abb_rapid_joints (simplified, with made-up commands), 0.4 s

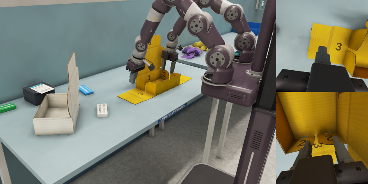R joints -11 32 22 95 -4 26 -72, 473 -112 84, 9 -1 -100, 99 -6 9, 56. L joints 9 40 -4 118 29 12 -41, 492 233 109, 28 -6 -96, -10 -99 3, 0. Torso joints 697. Base. Camera -254 1195 601, 54 -73 -42, -80 -60 3
T_ROB_R: MoveAbsJ [-11.3,31.6,22.2,95.4,-4.0,25.8,-71.8], v10, fine, tool0;
T_ROB_R: g_MoveTo 56.5;
T_ROB_L: MoveAbsJ [8.5,39.8,-4.2,118.2,28.7,11.8,-41.2], v10, fine, tool0;
T_ROB_L: g_MoveTo 0.0;
Set_torso [697.1];
Set_base [0.0,0.0,0.0];

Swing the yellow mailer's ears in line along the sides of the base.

T_ROB_R: MoveAbsJ [-11.1,33.2,22.5,94.7,-2.8,25.5,-73.1], v20, fine, tool0;
T_ROB_R: g_MoveTo 58.0;
T_ROB_L: MoveAbsJ [-1.5,42.0,-10.8,109.7,-1.4,35.8,-3.6], v200, fine, tool0;
T_ROB_L: g_MoveTo 16.6;
Set_torso [696.1];
Set_base [0.0,0.1,0.0];
